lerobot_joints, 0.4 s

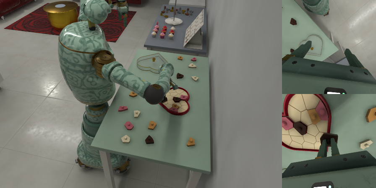R joints 90 66 -98 121 -128 96 85, 389 -299 951, -1 -1 -100, -85 -53 1, 14. L joints 169 60 -137 123 164 -113 86, 334 300 1220, 0 0 -100, 0 100 0, 110. Torso joints 358. Base. Camera -114 -1129 1842, 29 68 -67, 92 -38 1
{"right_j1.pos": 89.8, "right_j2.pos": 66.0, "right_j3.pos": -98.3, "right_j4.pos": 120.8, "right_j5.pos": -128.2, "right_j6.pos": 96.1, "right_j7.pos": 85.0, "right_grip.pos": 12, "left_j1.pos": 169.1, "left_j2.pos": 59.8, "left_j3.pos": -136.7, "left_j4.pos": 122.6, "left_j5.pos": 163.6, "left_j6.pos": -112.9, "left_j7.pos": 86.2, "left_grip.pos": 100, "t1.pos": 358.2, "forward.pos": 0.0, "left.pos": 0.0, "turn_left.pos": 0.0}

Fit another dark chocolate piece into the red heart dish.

{"right_j1.pos": 87.9, "right_j2.pos": 53.1, "right_j3.pos": -97.8, "right_j4.pos": 116.7, "right_j5.pos": -129.5, "right_j6.pos": 95.7, "right_j7.pos": 98.6, "right_grip.pos": 0, "left_j1.pos": 169.2, "left_j2.pos": 59.8, "left_j3.pos": -136.6, "left_j4.pos": 122.7, "left_j5.pos": 163.7, "left_j6.pos": -112.8, "left_j7.pos": 86.3, "left_grip.pos": 100, "t1.pos": 358.3, "forward.pos": 0.0, "left.pos": 0.0, "turn_left.pos": 0.0}
